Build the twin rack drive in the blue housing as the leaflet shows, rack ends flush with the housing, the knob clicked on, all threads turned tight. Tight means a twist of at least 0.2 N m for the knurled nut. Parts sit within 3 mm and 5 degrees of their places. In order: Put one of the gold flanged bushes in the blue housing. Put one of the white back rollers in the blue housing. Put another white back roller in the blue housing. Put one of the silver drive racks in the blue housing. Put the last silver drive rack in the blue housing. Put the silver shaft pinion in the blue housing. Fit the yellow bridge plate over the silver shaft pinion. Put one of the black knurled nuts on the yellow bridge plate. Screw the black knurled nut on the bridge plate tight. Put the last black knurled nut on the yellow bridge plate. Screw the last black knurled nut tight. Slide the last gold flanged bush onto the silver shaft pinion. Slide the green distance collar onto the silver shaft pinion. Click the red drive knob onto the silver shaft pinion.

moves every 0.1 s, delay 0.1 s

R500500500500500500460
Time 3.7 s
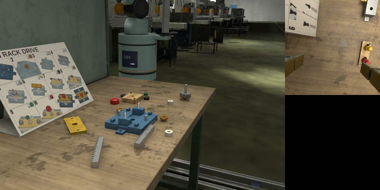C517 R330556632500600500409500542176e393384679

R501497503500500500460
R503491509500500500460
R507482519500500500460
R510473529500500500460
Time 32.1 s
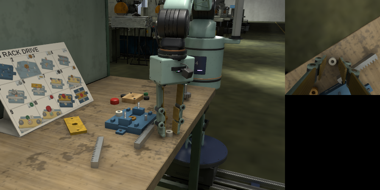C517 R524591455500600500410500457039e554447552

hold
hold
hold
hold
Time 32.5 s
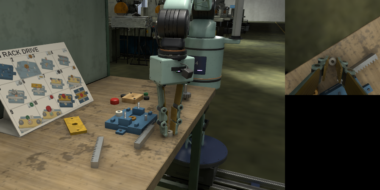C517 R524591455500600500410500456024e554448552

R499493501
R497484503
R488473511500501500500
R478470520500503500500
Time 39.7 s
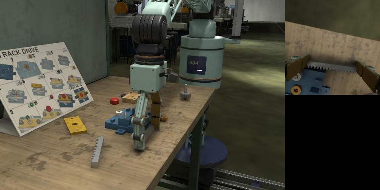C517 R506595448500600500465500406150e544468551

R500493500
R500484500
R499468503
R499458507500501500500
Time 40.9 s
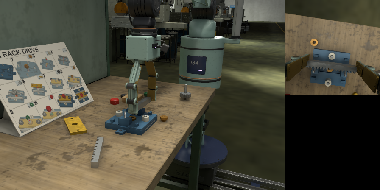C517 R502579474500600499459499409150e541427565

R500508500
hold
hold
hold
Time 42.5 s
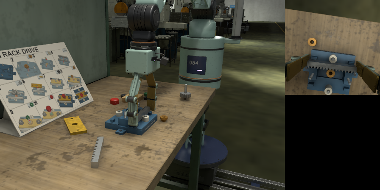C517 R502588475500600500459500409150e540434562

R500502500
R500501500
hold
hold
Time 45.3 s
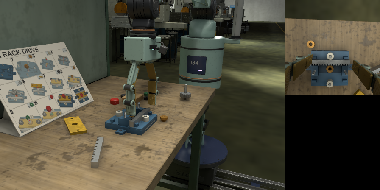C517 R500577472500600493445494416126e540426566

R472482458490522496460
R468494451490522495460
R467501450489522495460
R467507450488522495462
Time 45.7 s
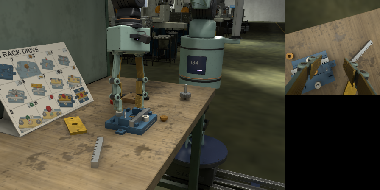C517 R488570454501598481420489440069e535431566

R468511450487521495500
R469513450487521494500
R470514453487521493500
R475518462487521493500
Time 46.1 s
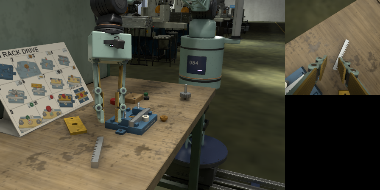C517 R475574434502595468405492470038e527455561

R483521472487519493500
R492518483489514494500
R497514493492509497500
R499507499495504499500
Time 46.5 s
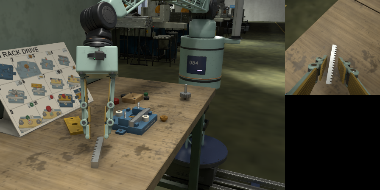C517 R469581425502590457400500495038e522472560

hold
hold
hold
hold
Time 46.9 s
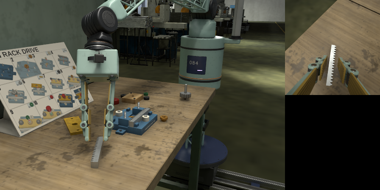C517 R468582425501588453400500497038e522468561

hold
R501504500
R501508500
R500513500
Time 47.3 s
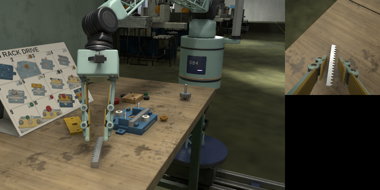C517 R469583425501589453400500497038e522468561

R500515499
R500515499
R500514500
R500508500499500500500
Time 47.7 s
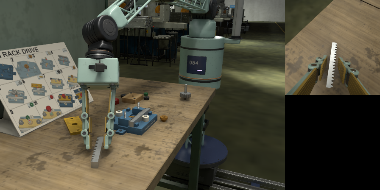C517 R469589424502589454400500497038e522473560

R500505500
hold
hold
hold
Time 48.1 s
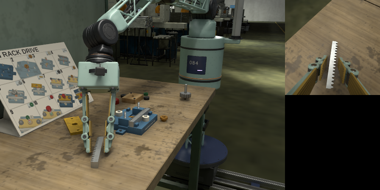C517 R469591425502588453400500497038e521474560

hold
hold
hold
R499499500
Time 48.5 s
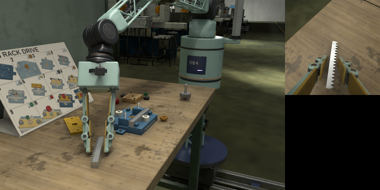C517 R469591425502588453400500497038e521474560

hold
hold
hold
R501500500500500500471
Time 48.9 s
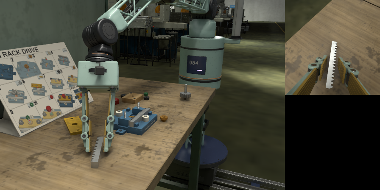C517 R468591425502588453400500497038e521474561

hold
R500500499
hold
hold
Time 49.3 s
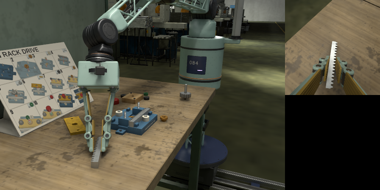C517 R469591424502588453400500497019e521474560

hold
hold
hold
R500493501
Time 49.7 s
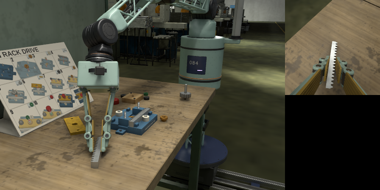C517 R469591424502588453400500497019e521475560

R499486504
R497478517500499500500
R494476532501498500500
R491480545501496500500
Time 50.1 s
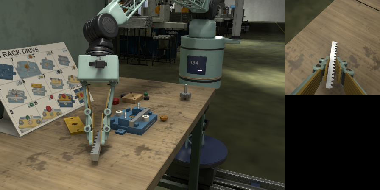C517 R468586429501588452400499496019e521466562

R490485552502494499500
R489492554503493498500
R489494554503493498500
R489497554503493498500
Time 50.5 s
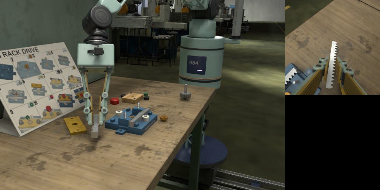C517 R463580451504587452401498489019e515443572

R490501555503493499500
R490505553502493499500
R490509550502493499500
R492514539502495498500
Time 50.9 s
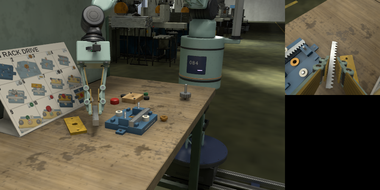C517 R459582474508588453402498480019e508431583

R495517525502497498500
R498516511
R500512504501499500500
R500506501
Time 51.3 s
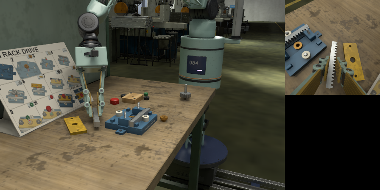C517 R457588484511588454403500476019e503431587

hold
hold
hold
R500499500
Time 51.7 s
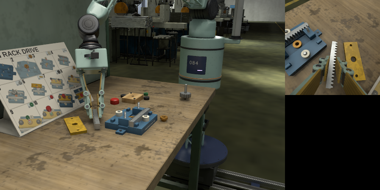C517 R457590484511588455403500476019e502433587

R500501500
R500503500
R500504500
R500502500
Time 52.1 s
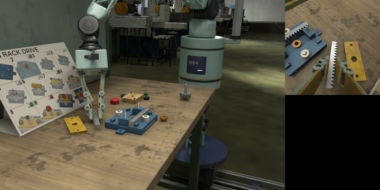C517 R457591484511588455403500476019e502433586

R500501500
hold
hold
R500499500
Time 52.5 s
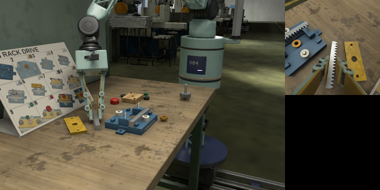C517 R457591484511588455403500476019e502434586

hold
hold
hold
R500500500500500500512
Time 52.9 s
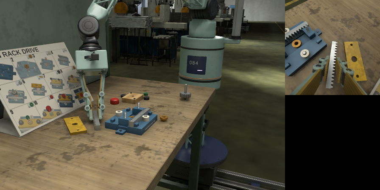C517 R457591484511588454403500476019e502434586

hold
hold
hold
R500496500
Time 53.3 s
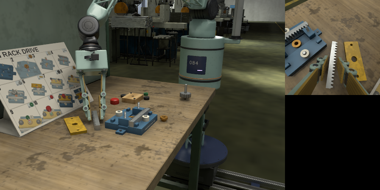C517 R457591484511588454403500476032e502434586

R500486500
R500481500
R500488501
hold
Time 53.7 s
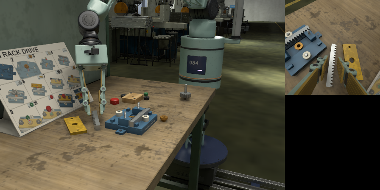C517 R457585484511588454403500476032e503430587

R500501500
hold
hold
R500498500500500500540
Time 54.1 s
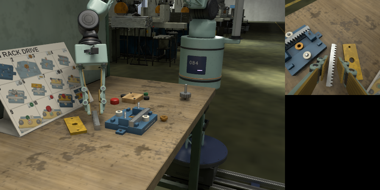C517 R457585484511588455403500476032e503430587

R500495500500501500540
R500491500502505498540
R500488500505510496540
R500488500508516494540
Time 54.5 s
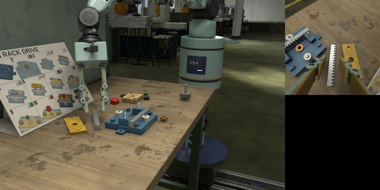C517 R457583484511589455402502481053e504428588

R500489500509520493540
R500491499510521493540
R501493498510521493540
R502495496510522494540
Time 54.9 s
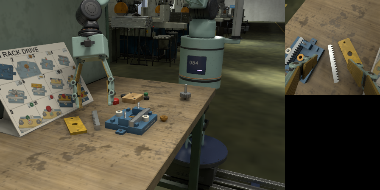C517 R457578484509593464402514511111e507426586

R503498496510523495540
R502503497510525496538
R501509498510526496500
R501513498510526496500
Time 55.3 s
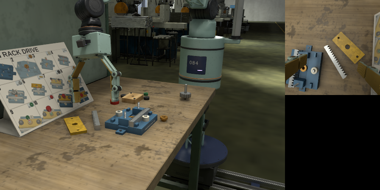C517 R458578482506597475414518547168e510429582

R501513499511527497500
R501514499511529498500
R501513499510530500500
R500511500510530501500
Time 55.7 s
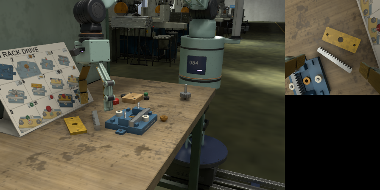C517 R458584482504599488442512581170e512438576

R500507500509527501500
R500507500507519501500
R500504500504511502500
hold
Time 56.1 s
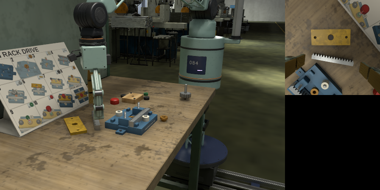C517 R458587482501600499474501597170e514447571

hold
hold
R500505500500500500500
R500511500
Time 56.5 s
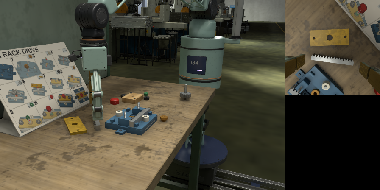C517 R458587482500600500476500597170e515448570

R500517500
R500517500
R500514500
R500509500
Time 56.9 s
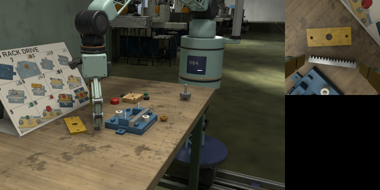C517 R458594482500600500476500597170e515453569

hold
hold
hold
hold
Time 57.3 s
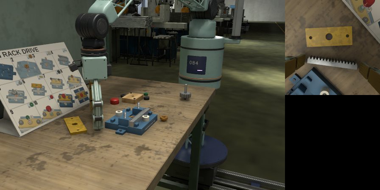C517 R458595482500600500476500597170e514454569

R500500500500500500469
hold
hold
hold
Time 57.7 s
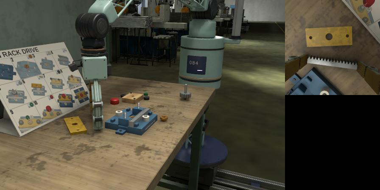C517 R458595482500600500476500597152e514454569

hold
hold
hold
hold
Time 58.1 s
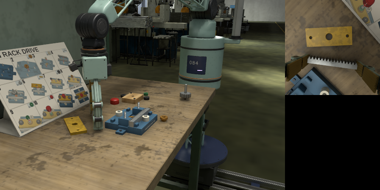C517 R458595482500600500476500597150e514454569

R500497500
R500494500500499500500
R500488500500494500500
R500483500500487500500
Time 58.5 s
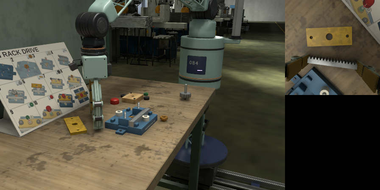C517 R458594482500600500474500597150e515453569

R500478500500476500500
R500477500501468500500
R501477500501464500500
R504478500501463500500
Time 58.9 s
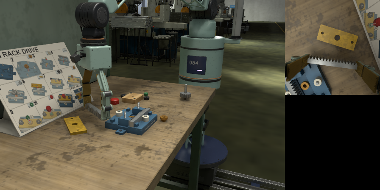C517 R458585482499600500439500579150e515447570

R508480500500463499500
R512481500500463499500
R515484501501463500500
R517487501501463500500
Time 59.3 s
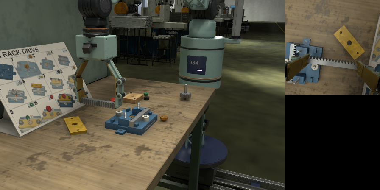C517 R462577482500600499406500533150e518440572

R519488500501463500500
R520490500500463499500
R520493500500463499500
R520495500501463500500
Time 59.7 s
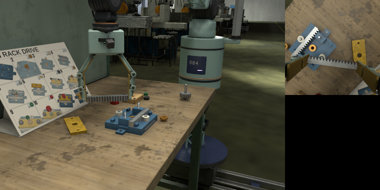C517 R470573482500600499403499477150e523433572

R521498501501463500500
R522501501501463500500
R520502501500463499500
R519505501500466499500
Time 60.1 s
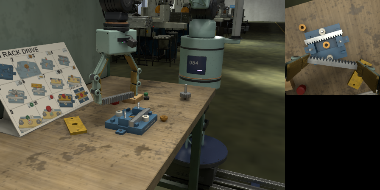C517 R479573482499600500431499428150e528428571

R514511500500476499500
R509516500500485499500
R503515500500493499500
R500511500
